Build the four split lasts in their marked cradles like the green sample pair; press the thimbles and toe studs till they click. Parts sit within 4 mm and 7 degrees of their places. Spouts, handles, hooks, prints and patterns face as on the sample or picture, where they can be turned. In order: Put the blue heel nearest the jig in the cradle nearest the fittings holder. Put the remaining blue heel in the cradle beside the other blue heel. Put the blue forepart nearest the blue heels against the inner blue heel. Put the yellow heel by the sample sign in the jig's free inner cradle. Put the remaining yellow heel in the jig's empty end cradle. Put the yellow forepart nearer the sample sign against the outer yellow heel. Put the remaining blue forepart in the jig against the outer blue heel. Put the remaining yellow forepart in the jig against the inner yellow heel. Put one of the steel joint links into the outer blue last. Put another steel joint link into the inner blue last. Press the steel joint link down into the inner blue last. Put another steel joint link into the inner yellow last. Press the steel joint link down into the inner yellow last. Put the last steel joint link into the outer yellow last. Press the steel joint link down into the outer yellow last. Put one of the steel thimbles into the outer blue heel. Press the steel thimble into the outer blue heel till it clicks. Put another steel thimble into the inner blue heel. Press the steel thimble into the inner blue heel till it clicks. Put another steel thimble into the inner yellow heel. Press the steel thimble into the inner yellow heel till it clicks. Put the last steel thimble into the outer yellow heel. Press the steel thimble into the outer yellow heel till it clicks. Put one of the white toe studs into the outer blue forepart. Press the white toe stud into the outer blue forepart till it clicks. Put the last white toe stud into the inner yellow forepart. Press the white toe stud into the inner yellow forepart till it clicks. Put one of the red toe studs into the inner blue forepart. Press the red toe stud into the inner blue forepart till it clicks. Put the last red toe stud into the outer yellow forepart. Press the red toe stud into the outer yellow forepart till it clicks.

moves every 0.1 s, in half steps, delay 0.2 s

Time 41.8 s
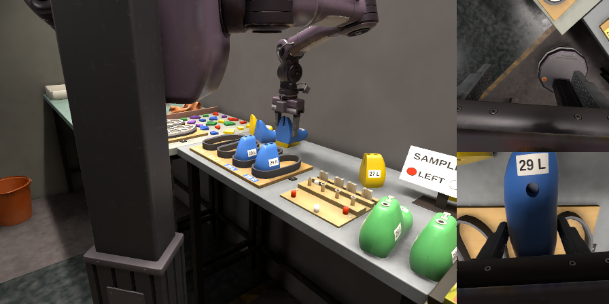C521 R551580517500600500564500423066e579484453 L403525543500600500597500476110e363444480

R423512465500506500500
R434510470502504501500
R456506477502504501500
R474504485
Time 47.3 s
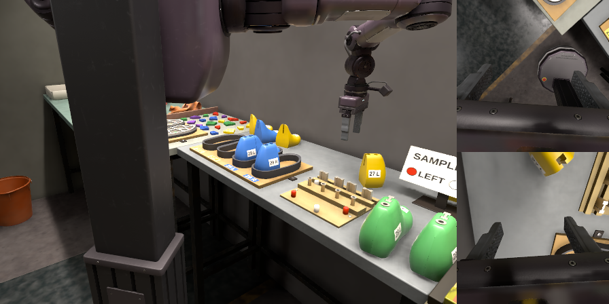C521 R601572482502600502429503429084e594481410 L403525543500600500597500476110e363444481

R584502440502566501500
R582502439503570499500
R579502436503572499500
R579502436502572501500
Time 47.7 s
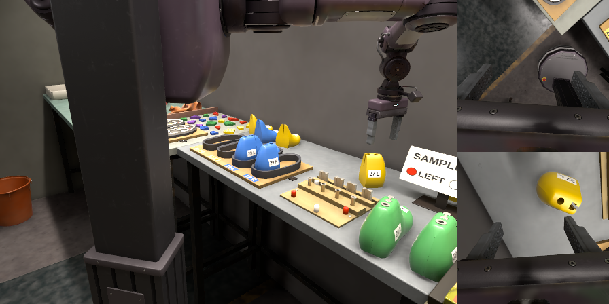C521 R621573470502600502405503468084e594482402 L403525543500600500597500476110e363444481

R579502436504572502500
R579504438504572500500
R579502438503570499500
R574502442503566499500
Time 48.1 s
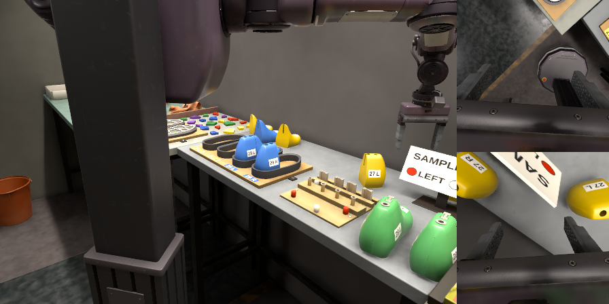C521 R639574456503600503403502523084e594483398 L403525543500600500597500476110e363444481

R565502449504560500500
R544500462502542501500
R525498476500524500500
R511498489501512498500
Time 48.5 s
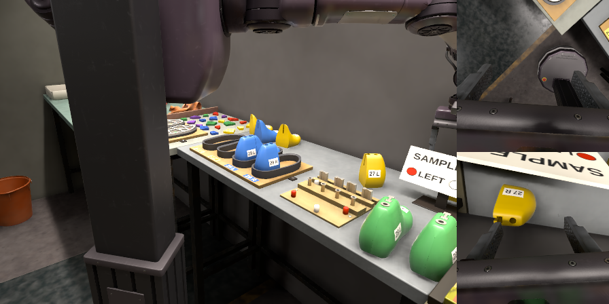C521 R656575444504600504426500567084e594484401 L403525543500600500597500476110e363444481

R500498496
hold
hold
hold
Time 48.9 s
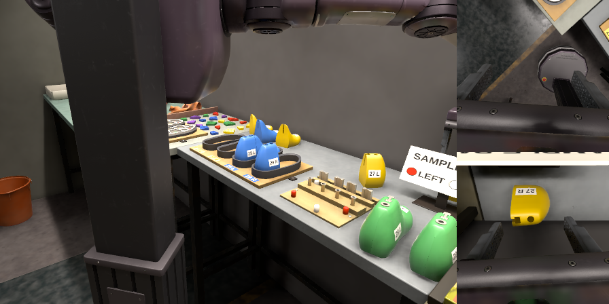C521 R660576441504600504435500576084e594484404 L403525543500600500597500476110e363444481

hold
R496498500
R494496500
R494496500
hold
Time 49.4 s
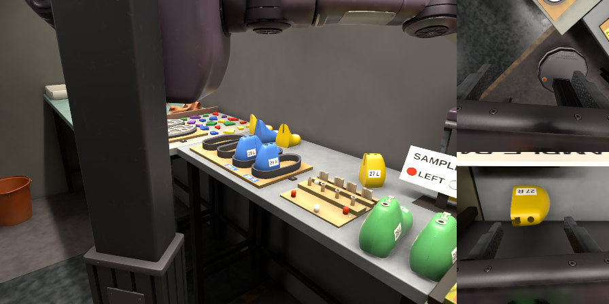C521 R659576441505600504435500576084e594484404 L403525543500600500597500476110e363444481

hold
hold
R499510497
R499526497
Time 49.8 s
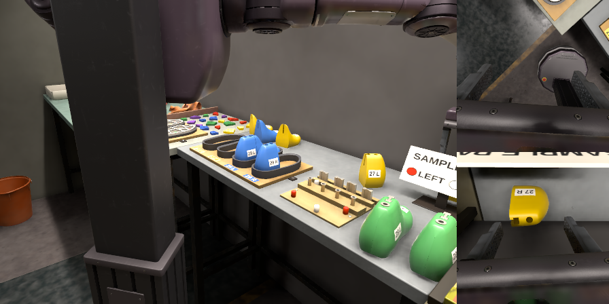C521 R659575441505600504435500576084e594484403 L403525543500600500597500476110e363444481

R496550498
R496568498
R497568497
R498558499
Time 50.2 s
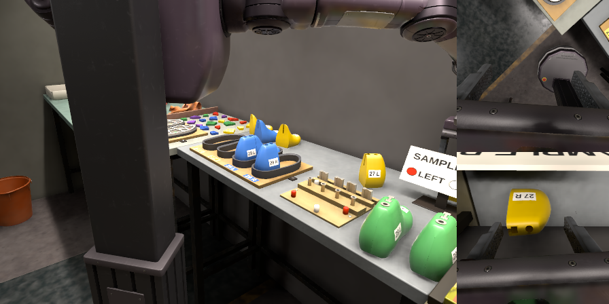C521 R659584441504600504435500576084e594486406 L403525543500600500597500476110e363444481

R496542498
R496526498
R497510497
R496502498
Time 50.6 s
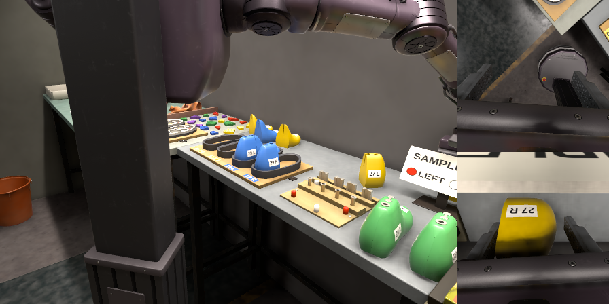C521 R659596441504600504435500576084e593492411 L403525543500600500597500476110e363444481

hold
R496496498500500500460
R496496498500500500460
R496498498500500500460
hold
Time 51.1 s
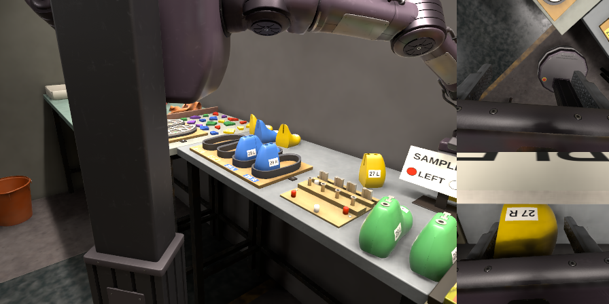C521 R659597441504600504435500576084e593493412 L403525543500600500597500476110e363444481

R497496497500500500460
R496496498500500500490
R496496498500500500490
R496496498500500500490
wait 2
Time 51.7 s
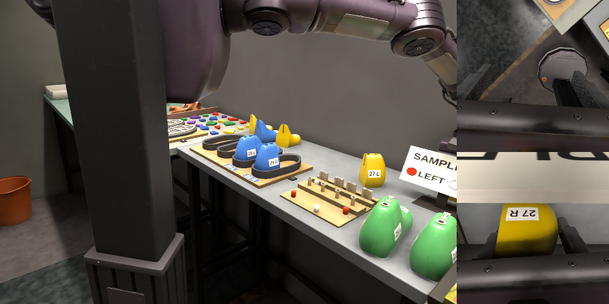C521 R659597441504600504435500576066e593493412 L403525543500600500597500476110e363444481

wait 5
R497494497
hold
hold
hold
R492484503
R485472511501498498500
R467462527500494500500
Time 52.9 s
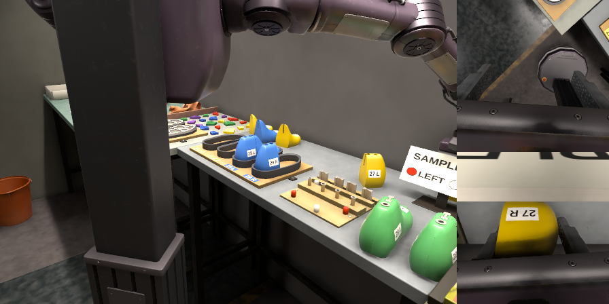C521 R659597441504600504435500576066e593493412 L403525543500600500597500476110e363444481

R449454544500488500500
R435454561500484500500
R426458566500484500500
R425462570499484502500
